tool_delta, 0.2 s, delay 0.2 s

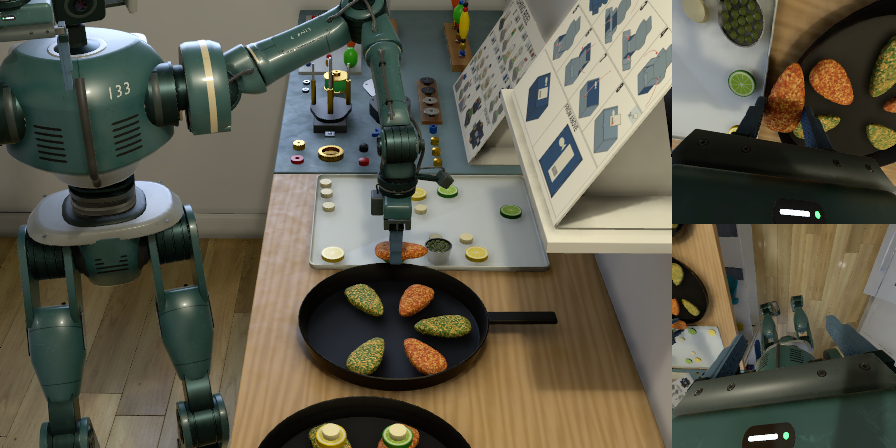R -443 539 1234, 0 100 0, -97 0 -24, 110. L 101 942 1420, 0 100 -1, -3 -1 -100, 49. Base. Camera 1014, 0 53 85, 100 1 0

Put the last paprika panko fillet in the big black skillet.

R500500500 L446578502500500498498 B500500500
